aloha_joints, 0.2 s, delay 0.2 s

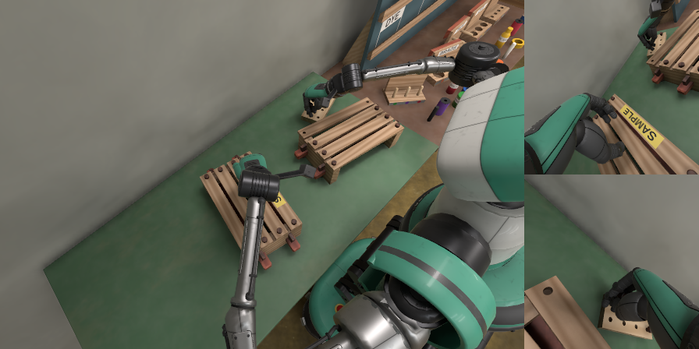R joints 90 53 -85 108 53 -66 56, 574 -161 79, 0 -1 -100, 100 9 0, 0, tips 15 59 117, 23 45 123, 5 44 117, -10 43 56, -22 42 51. L joints 94 81 -72 131 83 -63 23, 450 200 190, 4 -4 -100, -86 50 -5, 42, tips 15 -18 125, 24 -75 125, 6 -75 126, -10 -40 66, -21 -39 60. Torso joints 203. Base. Camera 157 421 828, 41 -32 -85, -69 -72 -6
[1.641, 1.411, -1.248, 2.295, 1.453, -1.093, 0.410, 0.44, 0.015, -0.018, 0.125, 0.024, -0.075, 0.125, 0.006, -0.075, 0.126, -0.010, -0.040, 0.066, -0.021, -0.039, 0.060, 1.572, 0.918, -1.489, 1.878, 0.922, -1.154, 0.985, 0.00, 0.015, 0.059, 0.117, 0.023, 0.045, 0.123, 0.005, 0.044, 0.117, -0.010, 0.043, 0.056, -0.022, 0.042, 0.051, 0.203, 0.000, 0.000, 0.000]

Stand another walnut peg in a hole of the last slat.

[1.640, 1.411, -1.249, 2.295, 1.453, -1.092, 0.409, 0.44, 0.016, -0.018, 0.125, 0.024, -0.075, 0.125, 0.006, -0.074, 0.126, -0.010, -0.040, 0.066, -0.021, -0.039, 0.060, 1.533, 0.696, -1.498, 1.740, 0.834, -1.184, 1.072, 0.00, 0.020, 0.078, 0.103, 0.018, 0.031, 0.115, 0.005, 0.043, 0.117, -0.011, 0.043, 0.056, -0.022, 0.042, 0.051, 0.203, 0.000, 0.000, 0.000]
